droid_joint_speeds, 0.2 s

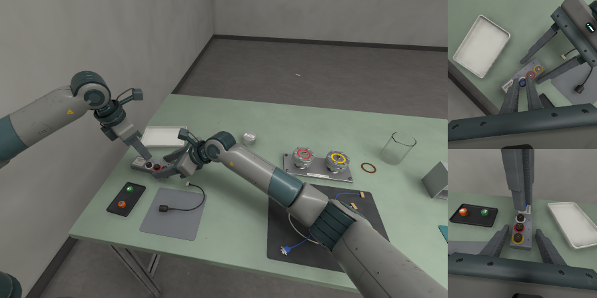R joints 54 -7 -69 78 -115 51 -21, 549 364 844, 2 81 -58, 100 -1 1, 67. L joints 43 67 -34 118 -103 92 9, 541 409 900, 22 -14 -97, -52 -86 0, 17. Torso joints 662. Camera 134 26 1392, 70 20 -69, 28 -96 0

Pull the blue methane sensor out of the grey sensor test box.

[0.02, 0.00, 0.01, 0.00, 0.02, 0.01, 0.00, 0.41, 0.28, -0.22, -0.05, -0.36, -0.02, 0.21, -0.18, 1.00, 0.000]
